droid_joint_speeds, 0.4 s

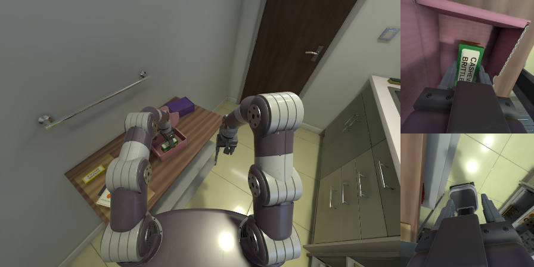R joints -9 36 -10 118 0 36 9, 441 -129 140, 1 0 -100, -1 -100 0, 64. L joints 2 52 16 64 0 49 -49, 570 203 53, -1 0 -100, -74 -68 1, 47. Torso joints 682. Base. Head 0 48. Camera 23 0 756, 67 0 -75, 0 -100 0

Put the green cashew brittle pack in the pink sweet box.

[0.00, 0.00, 0.00, 0.00, 0.00, 0.00, 0.00, 0.32, -0.01, 0.09, 0.02, -0.05, -0.01, -0.06, 0.01, 0.53, 0.000, 0.000, 0.000, 0.000, 0.00, 0.00]
